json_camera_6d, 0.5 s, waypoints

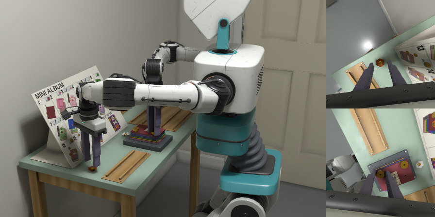R -36 87 1624, -1 93 36, -57 -30 77, 33. L -252 183 1459, -1 93 37, -71 -26 65, 46. Base. Camera 728, 0 -93 -36
{"right": {"position": [-0.036, 0.087, 1.624], "rotation": [-0.822, 0.199, -0.534, -0.569, -0.300, 0.765], "gripper": 0.033}, "left": {"position": [-0.252, 0.183, 1.459], "rotation": [-0.704, 0.255, -0.663, -0.710, -0.262, 0.653], "gripper": 0.046}, "base": [0.000, 0.000, 0.000]}

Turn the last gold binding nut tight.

{"right": {"position": [-0.036, 0.087, 1.624], "rotation": [0.135, 0.361, -0.923, -0.991, 0.041, -0.129], "gripper": 0.034}, "left": {"position": [-0.252, 0.183, 1.459], "rotation": [-0.704, 0.255, -0.663, -0.710, -0.262, 0.653], "gripper": 0.046}, "base": [0.000, 0.000, 0.000]}
